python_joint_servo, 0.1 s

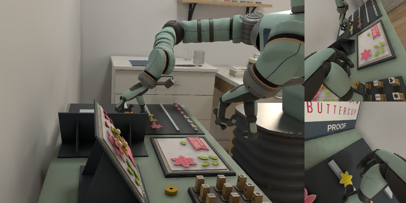R joints 87 43 -85 101 66 -76 102, 555 -48 833, 0 0 -100, 98 17 -1, 25, tips 13 13 91, 13 65 91, 5 37 62. L joints 62 114 -67 119 150 -50 -47, 398 360 935, 0 0 -100, -47 88 0, 25, tips 13 -13 91, 13 -65 92, 6 -36 63. Torso joints 196. Base. Camera 658 920 1152, -17 -95 -26, -99 16 5
right.servo_j([1.518, 0.753, -1.476, 1.761, 1.149, -1.331, 1.775])
right.gripper.move(0.025)
right.move_thumb(0.013, 0.013, 0.091)
right.move_index(0.013, 0.065, 0.091)
right.move_middle(0.005, 0.037, 0.062)
left.servo_j([1.084, 1.989, -1.171, 2.079, 2.620, -0.878, -0.824])
left.gripper.move(0.025)
left.move_thumb(0.013, -0.013, 0.091)
left.move_index(0.013, -0.065, 0.092)
left.move_middle(0.006, -0.036, 0.063)
torso.move(0.196)
base.move(0.000, 0.000, 0.000)

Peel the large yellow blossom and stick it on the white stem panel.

right.servo_j([1.515, 0.749, -1.477, 1.758, 1.144, -1.328, 1.774])
right.move_index(0.013, 0.066, 0.091)
left.servo_j([1.084, 1.988, -1.172, 2.077, 2.621, -0.879, -0.825])
left.gripper.move(0.026)
